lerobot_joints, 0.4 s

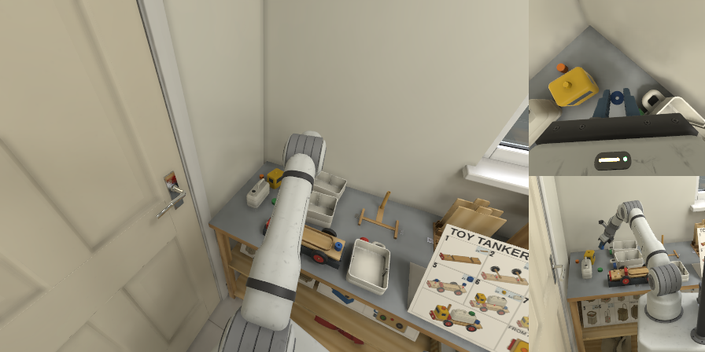R joints 68 61 65 38 31 115, 420 -711 847, 46 -31 -83, -54 -84 1, 23. Torso joints 491. Base. Head -51 39. Camera -22 83 1534, 49 -60 -63, -78 -63 0
{"j1.pos": 68.2, "j2.pos": 61.4, "j3.pos": 64.6, "j4.pos": 37.8, "j5.pos": 30.9, "j6.pos": 115.1, "grip.pos": 21, "t1.pos": 490.8, "forward.pos": 0.0, "left.pos": 0.0, "turn_left.pos": 0.0, "pan.pos": -50.9, "tilt.pos": 39.0}

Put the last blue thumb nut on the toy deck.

{"j1.pos": 69.4, "j2.pos": 45.5, "j3.pos": 90.7, "j4.pos": 52.6, "j5.pos": 26.7, "j6.pos": 93.9, "grip.pos": 12, "t1.pos": 490.8, "forward.pos": 0.1, "left.pos": 0.0, "turn_left.pos": 0.0, "pan.pos": -50.9, "tilt.pos": 39.0}
